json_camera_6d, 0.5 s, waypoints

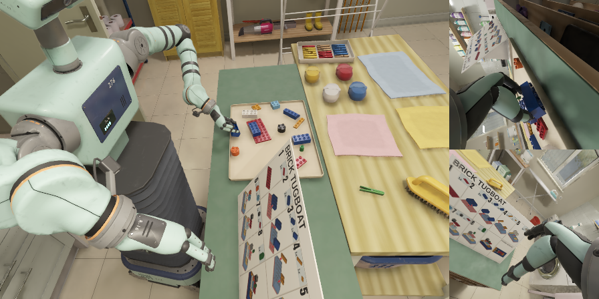R -71 161 401, 11 66 74, 97 9 -22, 81, tips 13 -10 103, 18 89 104, 3 90 105. L 40 -89 1042, 80 25 55, -24 -70 67, 22, tips 6 -16 104, 11 -65 108, 5 -38 53. Base. Camera 748, -11 -67 -74
{"right": {"position": [-0.071, 0.161, 0.401], "rotation": [0.215, -0.743, 0.634, 0.971, 0.091, -0.223], "gripper": 0.081, "thumb": [0.013, -0.010, 0.103], "index": [0.018, 0.089, 0.104], "middle": [0.003, 0.090, 0.105]}, "left": {"position": [0.040, -0.089, 1.042], "rotation": [-0.555, 0.667, 0.498, -0.243, -0.702, 0.670], "gripper": 0.022, "thumb": [0.006, -0.016, 0.104], "index": [0.011, -0.065, 0.108], "middle": [0.005, -0.038, 0.053]}, "base": [0.000, 0.000, 0.000]}

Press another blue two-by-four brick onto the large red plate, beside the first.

{"right": {"position": [-0.067, 0.161, 0.402], "rotation": [0.215, -0.743, 0.634, 0.971, 0.092, -0.222], "gripper": 0.081, "thumb": [0.013, -0.010, 0.103], "index": [0.018, 0.089, 0.104], "middle": [0.003, 0.090, 0.105]}, "left": {"position": [0.039, -0.092, 1.039], "rotation": [-0.565, 0.660, 0.496, -0.242, -0.707, 0.665], "gripper": 0.023, "thumb": [0.013, -0.015, 0.105], "index": [0.013, -0.067, 0.108], "middle": [0.005, -0.037, 0.053]}, "base": [0.000, 0.000, 0.000]}
